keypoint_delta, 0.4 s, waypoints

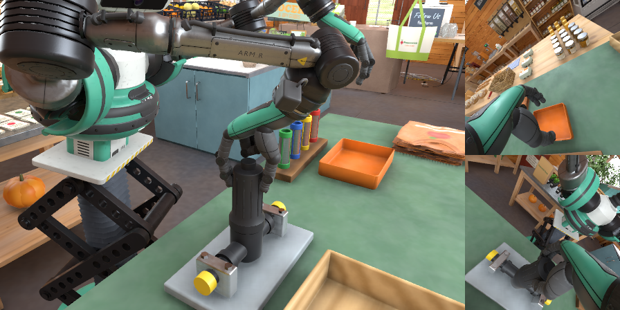R 26 270 491, 1 100 1, -88 0 47, 39, tips 15 20 124, 25 73 125, 7 76 125, -10 43 56, -22 41 51. L 244 173 794, 0 100 0, -96 0 28, 62, tips 15 -8 124, 24 -85 126, 6 -86 125, -10 -41 66, -21 -39 59. Base. Camera 441, 0 42 91, 100 0 0

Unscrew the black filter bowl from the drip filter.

R500501500504501498497501502t500498500i500503500m500503500r500500500l500500500 L500500500496501501505501498t500500500i500500500m500500500r500500500l500500500 B500500500
